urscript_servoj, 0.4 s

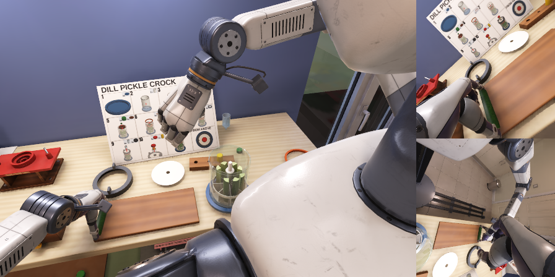R joints 122 16 -99 108 123 -48 -56, 400 111 302, 45 14 -88, -64 74 -21, 13, tips 15 27 124, 15 66 126, 7 44 74, -10 40 66, -21 39 59. L joints 28 83 -51 116 59 -38 25, 469 364 28, 0 0 -100, -96 29 0, 66, tips 15 7 124, 15 -103 125, 6 -43 70, -9 -41 62, -21 -40 56. Torso joints 744. Base. Camera 2 203 621, 72 -29 -63, -39 -92 -2
servoj([2.1217, 0.2816, -1.7206, 1.8767, 2.1510, -0.8462, -0.9818]) # right
rq_move(221) # right
set_thumb([0.015, 0.027, 0.124]) # right
set_index([0.015, 0.066, 0.126]) # right
set_middle([0.007, 0.044, 0.074]) # right
set_ring([-0.010, 0.040, 0.066]) # right
set_little([-0.021, 0.039, 0.059]) # right
servoj([0.4940, 1.4487, -0.8829, 2.0284, 1.0288, -0.6689, 0.4390]) # left
rq_move(80) # left
set_thumb([0.015, 0.007, 0.124]) # left
set_index([0.015, -0.103, 0.125]) # left
set_middle([0.006, -0.043, 0.070]) # left
set_ring([-0.009, -0.041, 0.062]) # left
set_little([-0.021, -0.040, 0.056]) # left
set_torso([0.744])
set_base([0.000, 0.000, 0.0000])

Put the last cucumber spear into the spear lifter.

servoj([2.1216, 0.2800, -1.7152, 1.8701, 2.1523, -0.8535, -0.9895]) # right
set_index([0.015, 0.067, 0.125]) # right
servoj([0.6716, 1.3144, -0.7999, 2.0243, 1.2589, -1.1351, 0.5808]) # left
rq_move(120) # left
set_thumb([0.015, -0.005, 0.126]) # left
set_index([0.015, -0.091, 0.128]) # left
set_middle([0.006, -0.043, 0.066]) # left
set_ring([-0.010, -0.041, 0.058]) # left
set_little([-0.021, -0.040, 0.053]) # left
set_base([0.000, 0.000, 0.0001])
